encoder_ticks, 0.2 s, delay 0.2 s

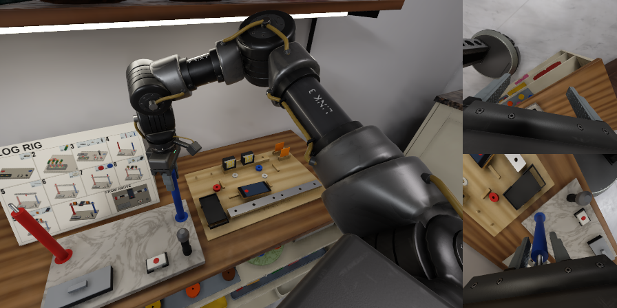R joints 114 21 -116 95 -71 20 113, 553 -184 192, 0 0 -100, -76 65 0, 38. L joints 144 64 -131 136 -81 21 93, 354 411 234, 0 0 -100, 89 46 0, 110. Torso joints 675. Base. Head -38 38. Camera 118 -53 623, 61 -49 -62, -62 -78 0
3340,2284,729,3129,1238,2281,3338,38,3683,2780,556,3599,1124,2286,3102,110,675,0,0,2048,1611,2484

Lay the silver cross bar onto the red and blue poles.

3364,2382,710,3251,1247,2248,3338,38,3681,2779,556,3597,1124,2285,3101,110,675,0,0,2048,1611,2484
